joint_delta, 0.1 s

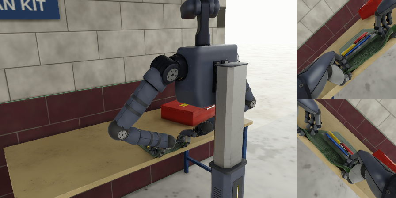R joints -7 38 -70 111 -54 -57 89, 282 -93 15, 30 6 -95, 93 19 31, 15, tips 16 34 123, 21 63 125, 4 66 125, -13 62 122, -28 64 109. L joints 20 41 -103 110 -49 -70 105, 292 98 17, 32 -8 -94, -92 23 -33, 19, tips 15 -31 123, 21 -64 125, 4 -67 125, -13 -63 122, -28 -65 109. Torso joints 872. Base. Camera -714 912 697, 77 -58 -25, -61 -79 -4

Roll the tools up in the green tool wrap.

R513502505517566493456492t500506498i500496499m500497499r500498500l500498500 L510505507515542509479496t499499501i500503501m500505501r500502500l500502500 B500500500
